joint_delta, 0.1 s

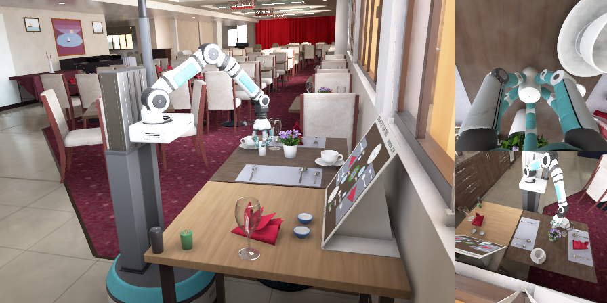R joints -45 50 86 0 43 3, 490 425 68, 0 0 -100, 75 67 0, 33, tips 0 -27 146, 23 -8 146, 14 18 147, -15 19 147, -25 -9 146. Torso joints 674. Base. Camera 885 -1552 659, -28 91 -30, 96 28 -4

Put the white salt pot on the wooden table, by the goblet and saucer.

R500500500500500500486t500500501i499500500m499500500r500500501l500500501 B500500500
